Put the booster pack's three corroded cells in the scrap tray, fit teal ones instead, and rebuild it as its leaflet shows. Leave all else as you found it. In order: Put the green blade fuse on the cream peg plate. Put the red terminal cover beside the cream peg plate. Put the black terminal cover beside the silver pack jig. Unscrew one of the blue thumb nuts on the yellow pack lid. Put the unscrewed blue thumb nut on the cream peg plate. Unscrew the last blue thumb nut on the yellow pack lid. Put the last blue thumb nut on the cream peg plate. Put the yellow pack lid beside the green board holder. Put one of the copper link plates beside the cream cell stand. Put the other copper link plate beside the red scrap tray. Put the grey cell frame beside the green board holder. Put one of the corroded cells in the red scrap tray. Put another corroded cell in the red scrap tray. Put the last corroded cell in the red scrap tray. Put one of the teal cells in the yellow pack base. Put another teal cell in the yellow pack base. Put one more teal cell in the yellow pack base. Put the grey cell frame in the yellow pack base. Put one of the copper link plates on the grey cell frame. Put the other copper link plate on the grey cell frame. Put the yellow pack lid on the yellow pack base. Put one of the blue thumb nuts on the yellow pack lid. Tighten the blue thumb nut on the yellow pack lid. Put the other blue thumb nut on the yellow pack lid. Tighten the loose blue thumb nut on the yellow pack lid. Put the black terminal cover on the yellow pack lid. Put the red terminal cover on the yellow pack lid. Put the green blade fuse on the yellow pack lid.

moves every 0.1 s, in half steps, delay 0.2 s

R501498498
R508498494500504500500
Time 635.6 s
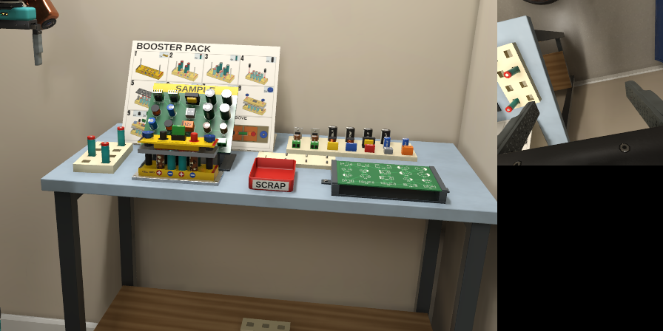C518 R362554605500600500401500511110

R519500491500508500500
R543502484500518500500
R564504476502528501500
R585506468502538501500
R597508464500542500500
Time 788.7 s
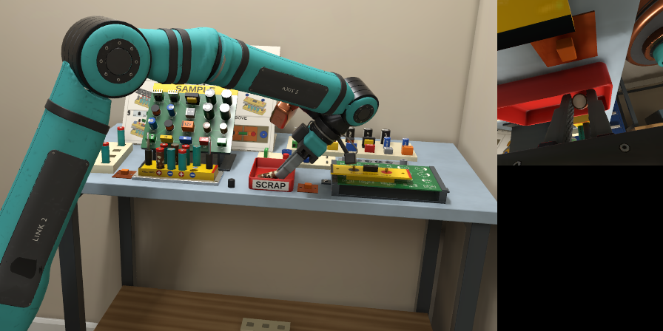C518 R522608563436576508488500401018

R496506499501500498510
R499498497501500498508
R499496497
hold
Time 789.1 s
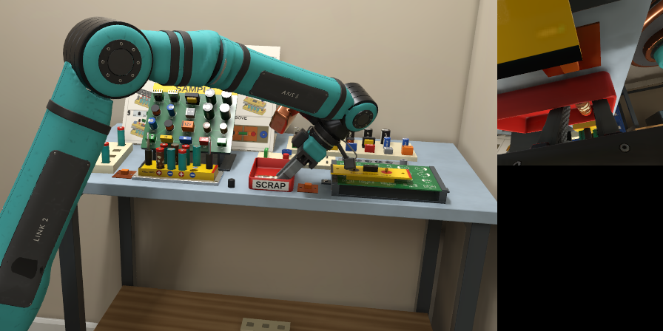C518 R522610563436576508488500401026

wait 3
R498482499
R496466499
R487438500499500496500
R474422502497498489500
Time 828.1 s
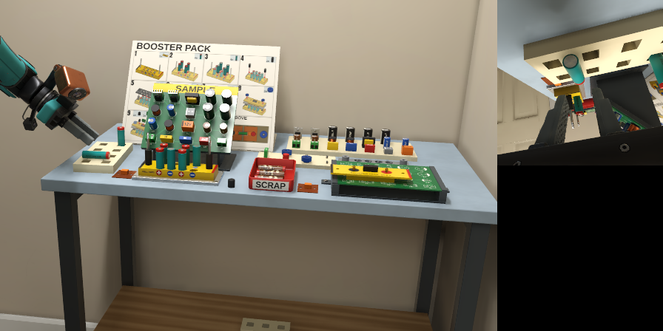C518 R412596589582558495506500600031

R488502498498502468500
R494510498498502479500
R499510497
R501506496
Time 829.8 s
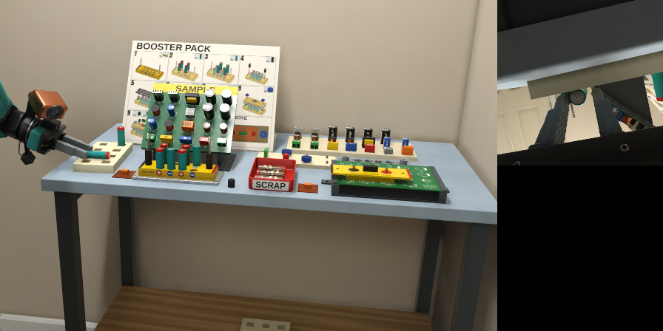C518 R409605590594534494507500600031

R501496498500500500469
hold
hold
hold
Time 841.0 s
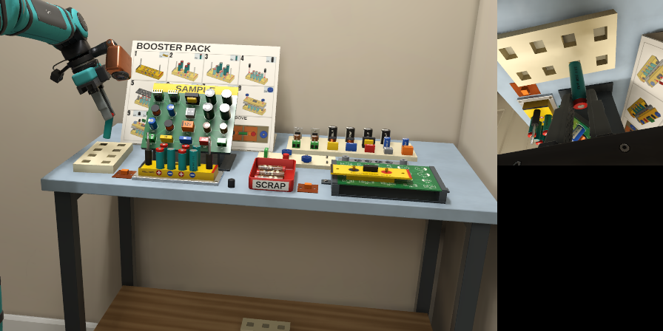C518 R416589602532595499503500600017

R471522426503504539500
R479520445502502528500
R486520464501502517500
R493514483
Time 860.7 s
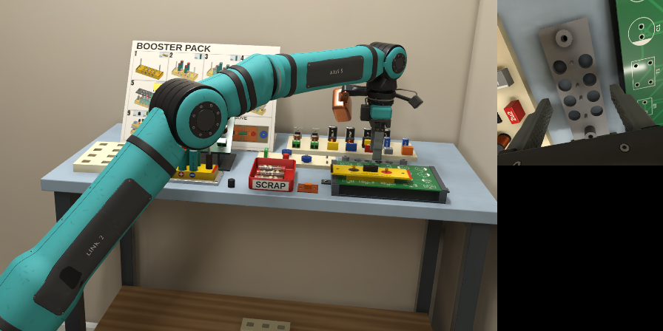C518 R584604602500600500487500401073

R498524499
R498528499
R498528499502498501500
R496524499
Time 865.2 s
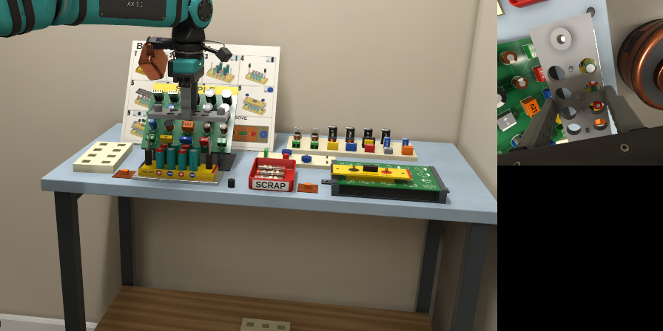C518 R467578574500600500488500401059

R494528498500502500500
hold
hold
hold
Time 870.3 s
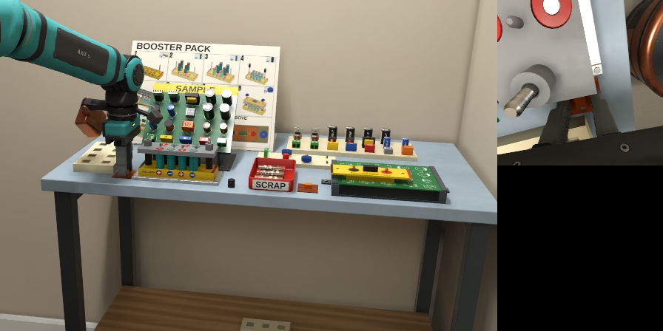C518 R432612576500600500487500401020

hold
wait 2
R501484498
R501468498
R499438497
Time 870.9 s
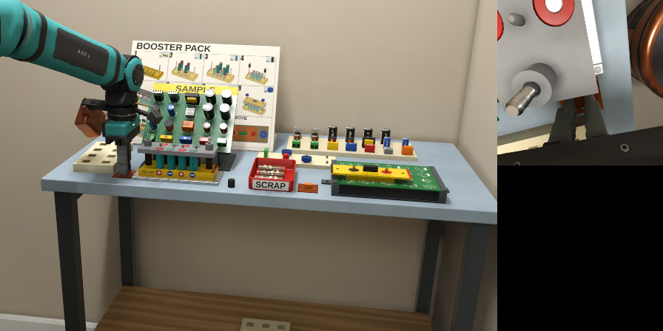C518 R432612576500600500488500401011

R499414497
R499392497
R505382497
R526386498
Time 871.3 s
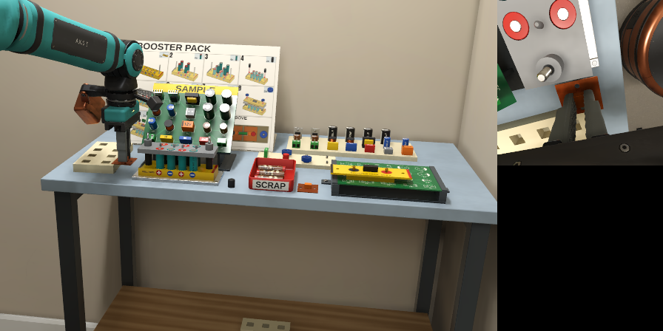C518 R433599576500600500488500401011

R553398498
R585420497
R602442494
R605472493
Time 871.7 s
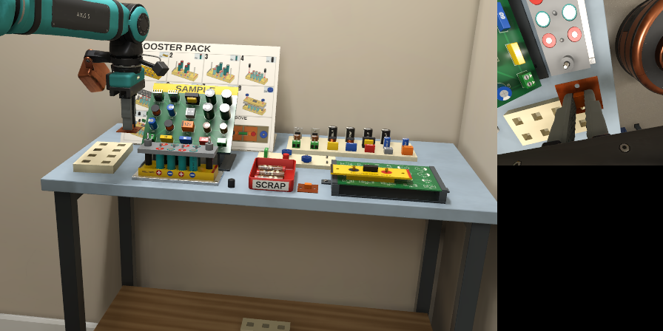C518 R440581576499600501488500401011

R594500494
R562536496
R532560498
R509564499
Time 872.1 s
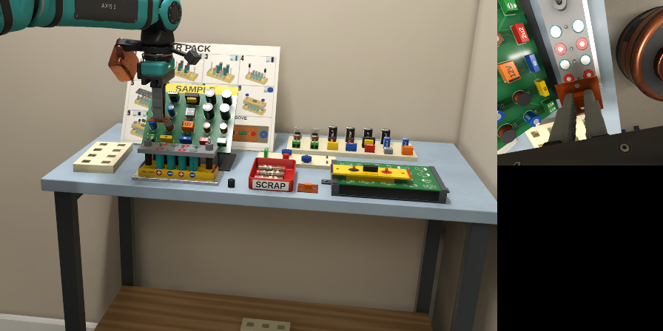C518 R456579575499600500488500401011

R501552498
R499530497
hold
hold
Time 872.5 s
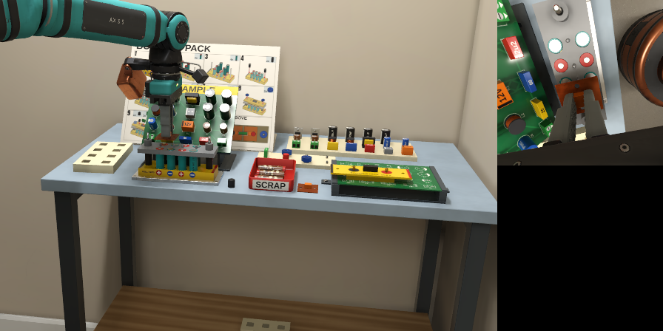C518 R458589575500600500488500401011

R496498499
hold
hold
hold
R499504497500502500500
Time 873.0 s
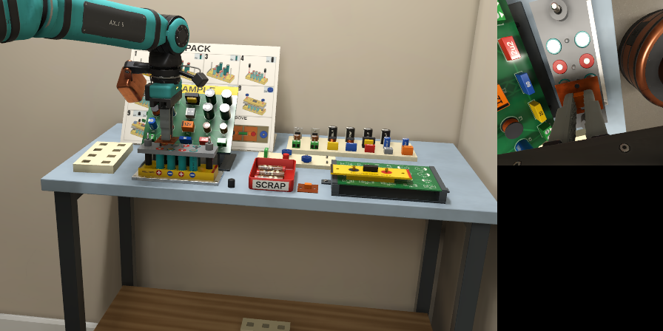C518 R457590575500600500488500401011

R499512497
R498518499
R498518499
R498512499
hold
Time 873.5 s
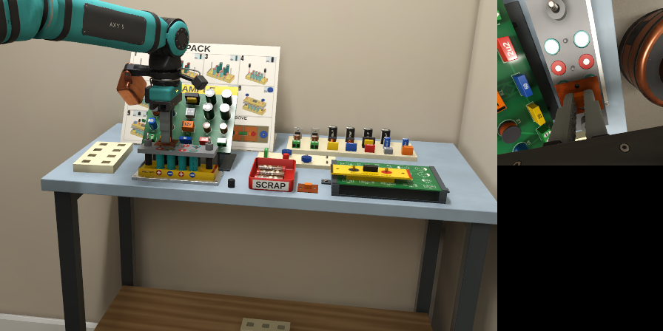C518 R457593575500600500487500401011

hold
hold
R499498497500500500514
hold
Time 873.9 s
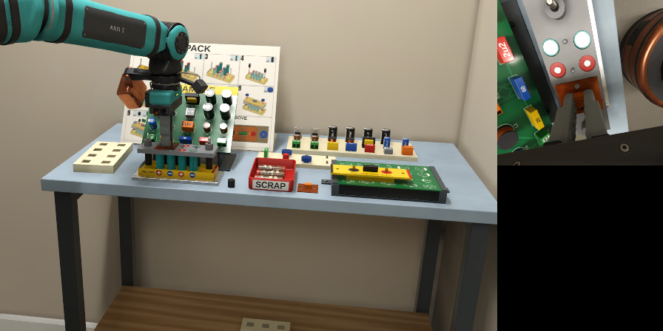C518 R457594575500600500487500401011

hold
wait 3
R498488499
R498472499
R503446497
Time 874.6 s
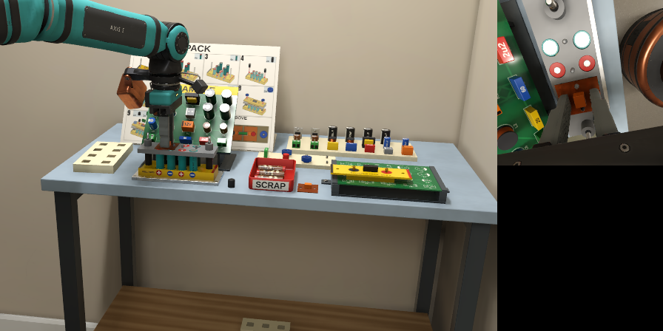C518 R457594575500600500487500401025

R514418496
R541420490
R581452483
R614494477
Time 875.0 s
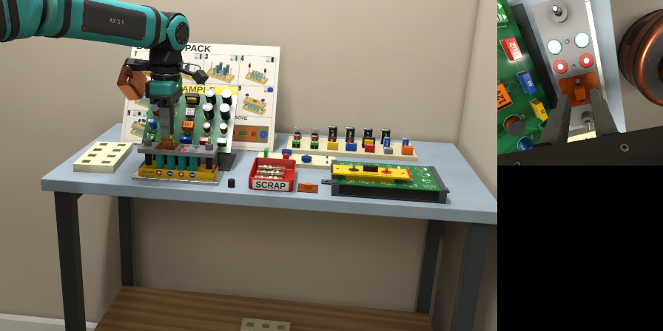C518 R459584575500600500487500401025

R632520472
R637526472
R635530471
R635528471
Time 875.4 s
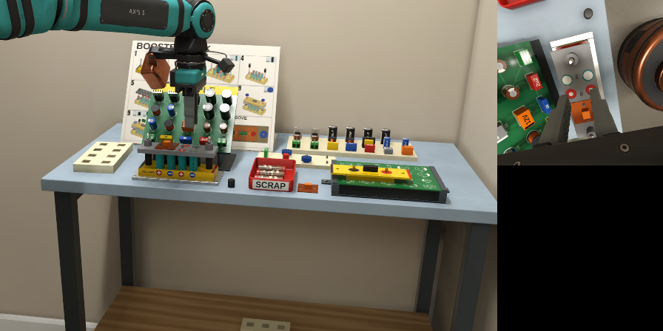C518 R478582572499600500487500401025

R634530473
R637530472
R637530472
R635528471
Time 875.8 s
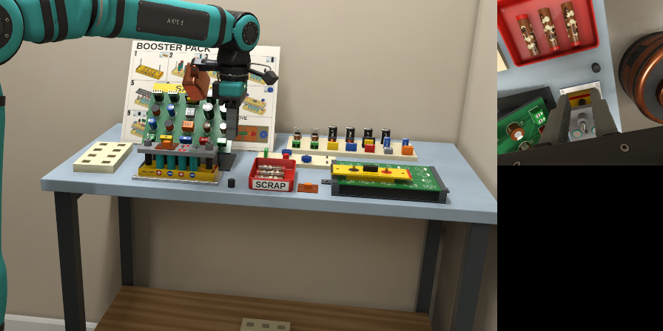C518 R501588567499600500487500401025

R634528473
R625534474
R612546477
R583554482
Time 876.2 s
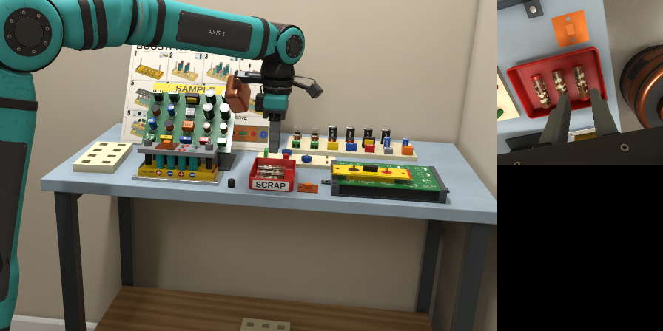C518 R527594562499600500487500401025

R548554488
R519540493
R503520497
R498506499
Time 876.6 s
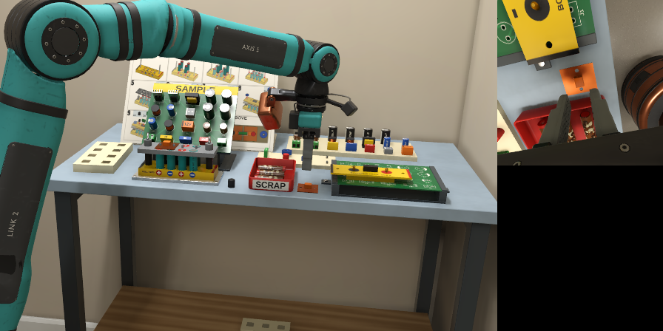C518 R538602560499600500487500401025

hold
hold
hold
R498506499
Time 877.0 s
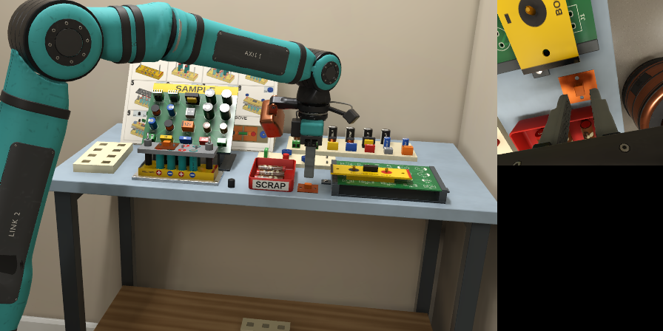C518 R539604560500600500487500401025

R498514499
R498524499
R498528499
R498528499
R498524499
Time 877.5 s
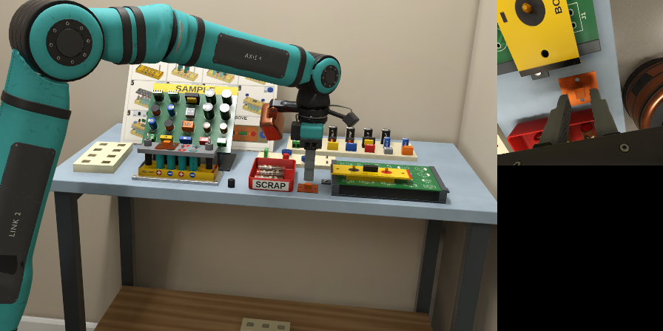C518 R539607560500600500487500401025

R498516499
hold
hold
hold
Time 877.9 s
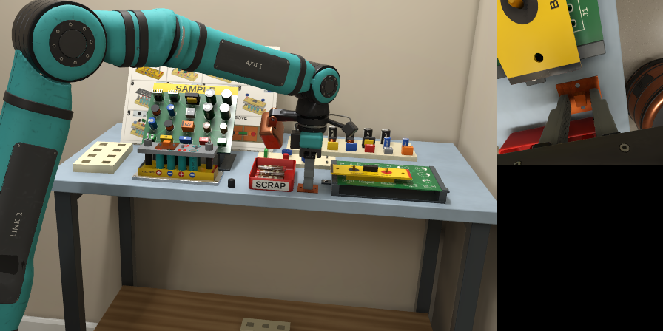C518 R539612561500600500487500401025

R499496497500500500474
hold
hold
hold
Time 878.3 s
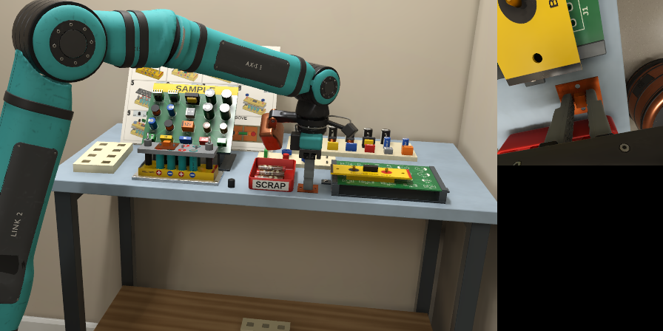C518 R539612561500600500487500401011

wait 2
R498482499
R496464499
R489434501
R477416501
R447414508
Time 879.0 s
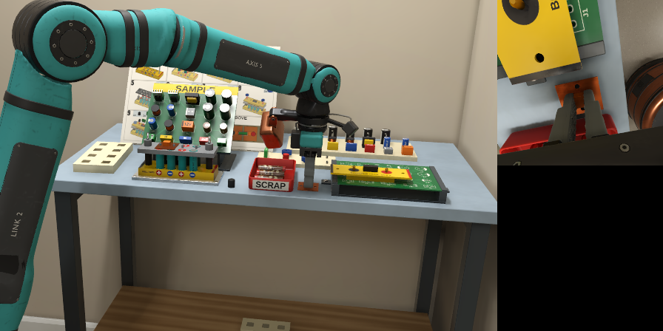C518 R538609561500600500487500401011

R414428515
R386444521
R378454522
R375460524
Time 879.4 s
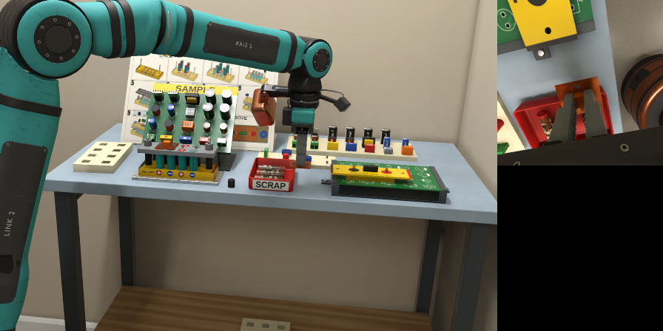C518 R529596562500600500487500401011

R376460522
R375462524
R375460524
R375460524
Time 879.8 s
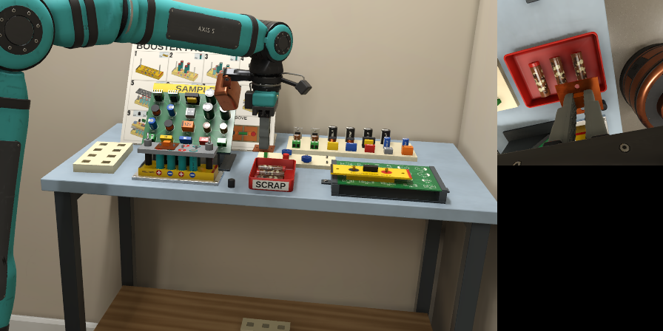C518 R505588567500600500487500401011

R373460523
R376464522
R380472521
R405504516
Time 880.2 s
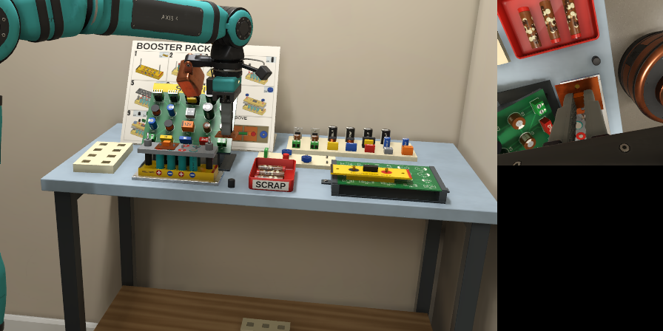C518 R487583571500600500487500401011

R436538511
R467554504
R487550502
R496530499
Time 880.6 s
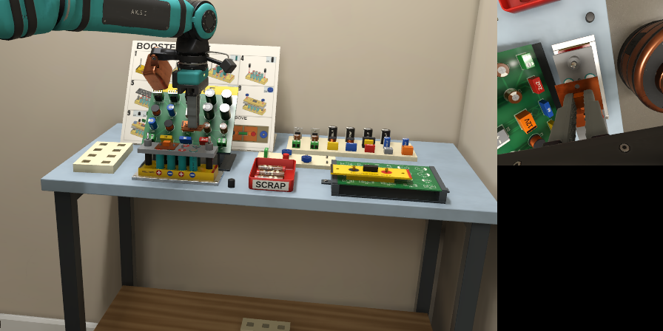C518 R471585573500600500487500401011

hold
hold
hold
R499504497501500498500
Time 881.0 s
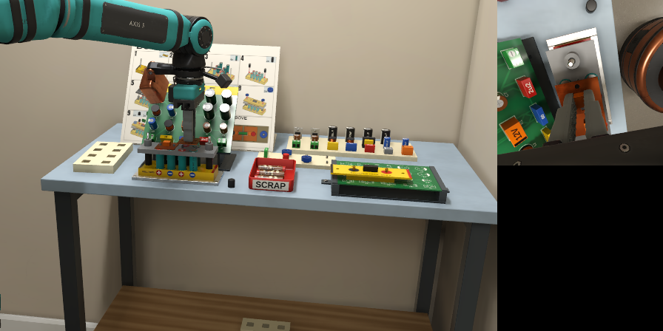C518 R471590574500600500487500401011

R499510496
R499516496
R499518497
hold
hold
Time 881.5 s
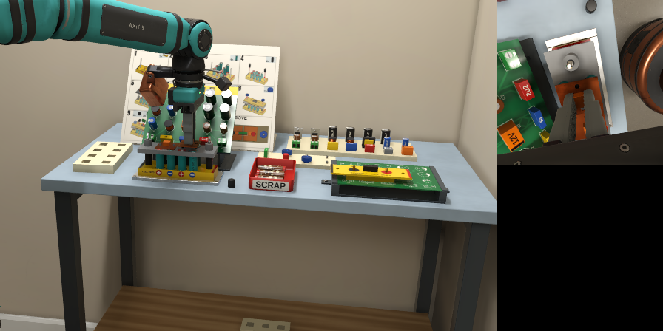C518 R471592573500600500487500401011

hold
hold
R499498497500500500514
hold
hold
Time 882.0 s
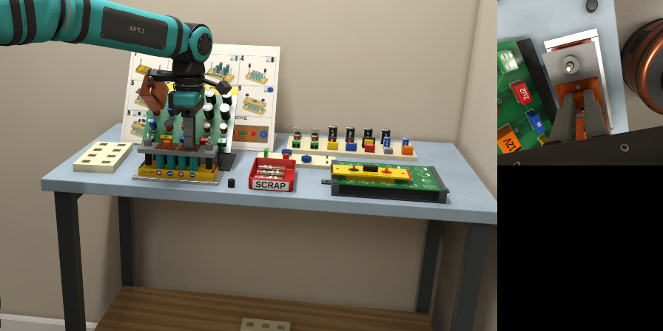C518 R471594574500600500487500401011

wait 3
R496488499
R496474499
R511456497
R538442493
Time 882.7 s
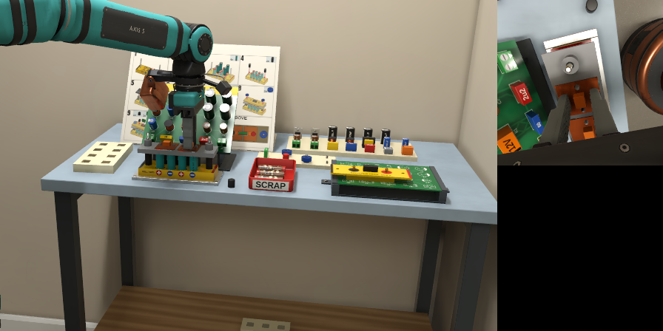C518 R471593573500600500487500401025

R571448489
R602470484
R621496482
R632510481
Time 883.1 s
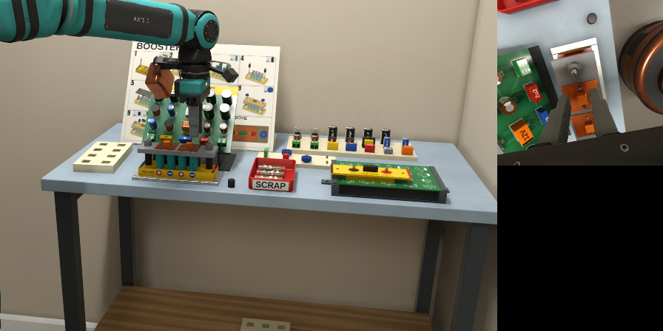C518 R478585573500600500487500401025

R634512479
R634510479
R634510479501500498503
R632510481
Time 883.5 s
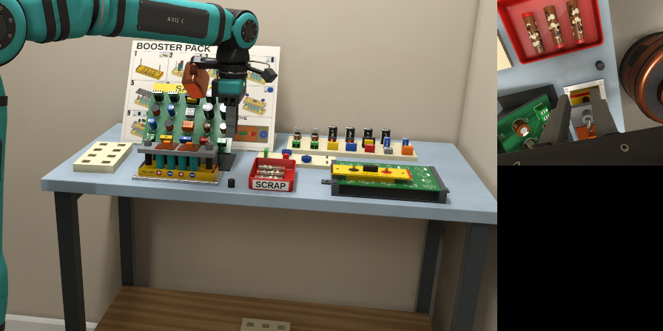C518 R501586570500600500487500401025

R632510481
R632510481
R634510481
R634510479
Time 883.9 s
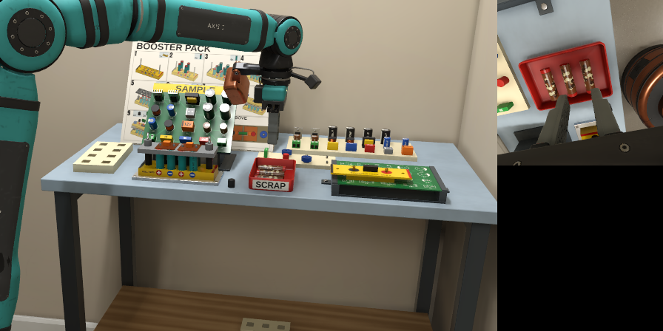C518 R527588566500600501487501401028

R632510479
R632510479
R628510479
R625510483
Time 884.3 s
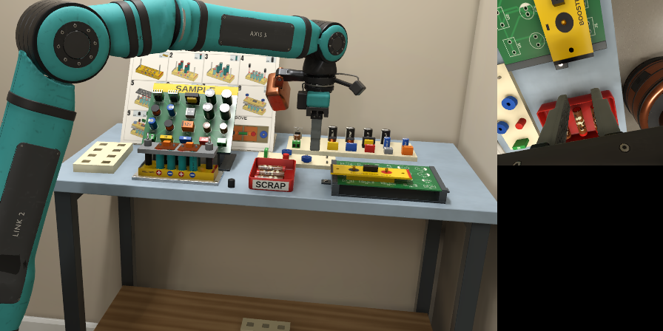C518 R547590564500600501487501401028

R605508485
R579504487
R549500490
R523498495
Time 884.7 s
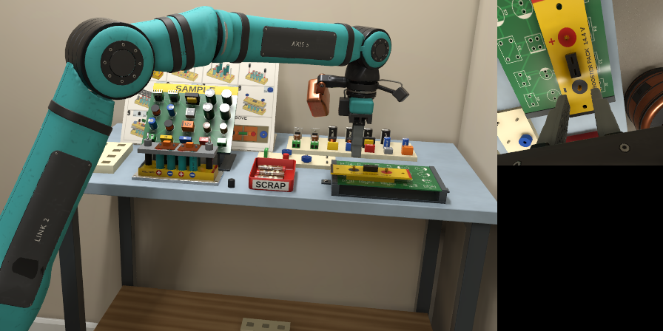C518 R569593561500600501487500401028

hold
hold
hold
hold
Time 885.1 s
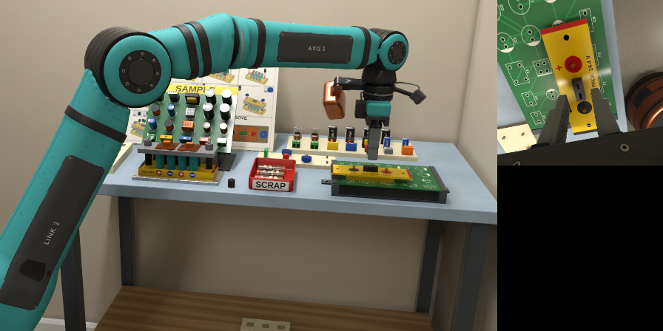C518 R573593560500600500487500401028

R498506499
R497514501
R497526501
R498530499
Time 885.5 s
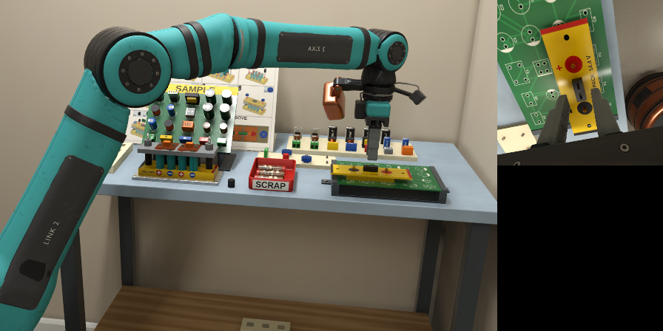C518 R573595561500600500487501401028

R499530497
R499524497
R498514499
hold
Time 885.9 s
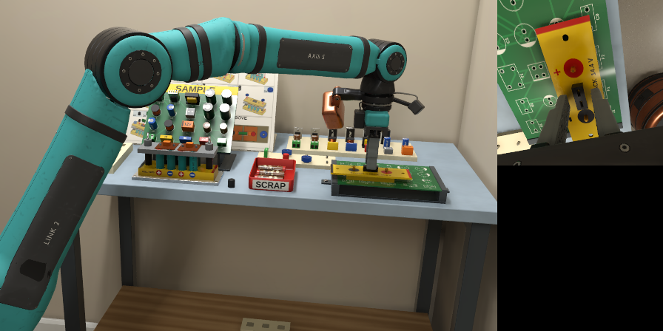C518 R573600561500600500487501401028

hold
hold
R497496497498500499471
hold
hold
